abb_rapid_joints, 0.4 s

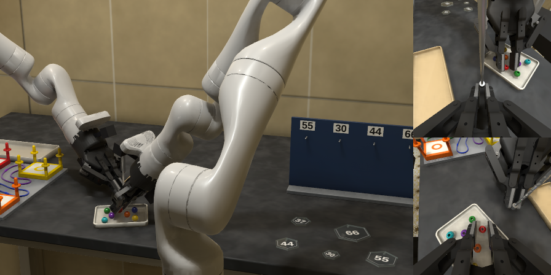R joints -10 51 -44 126 18 -11 43, 427 -9 811, 16 65 -74, 97 -24 0, 20. L joints -16 64 -42 88 -16 48 113, 504 44 812, -26 -72 -64, -94 34 0, 9. Camera -781 -686 1429, 88 35 -32, 37 -93 0
T_ROB_R: MoveAbsJ [-10.0,50.6,-44.1,126.2,17.9,-10.7,43.1], vmax, fine, tool0;
T_ROB_R: g_MoveTo 20.0;
T_ROB_L: MoveAbsJ [-16.1,64.1,-41.9,87.9,-16.0,47.9,112.8], vmax, fine, tool0;
T_ROB_L: g_MoveTo 8.5;

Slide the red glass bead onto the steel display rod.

T_ROB_R: g_MoveTo 9.0;
T_ROB_L: g_MoveTo 0.0;
